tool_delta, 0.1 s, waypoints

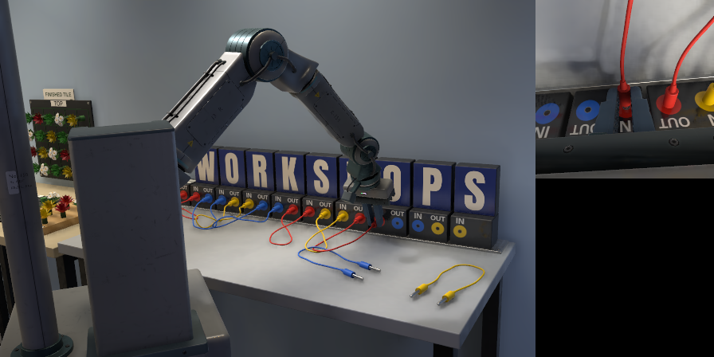R 246 442 1356, 22 91 35, -84 -1 54, 13. Base. Camera 1371, -1 23 97, 100 5 0

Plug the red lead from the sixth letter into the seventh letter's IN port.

R481499509501497500487 B500500500
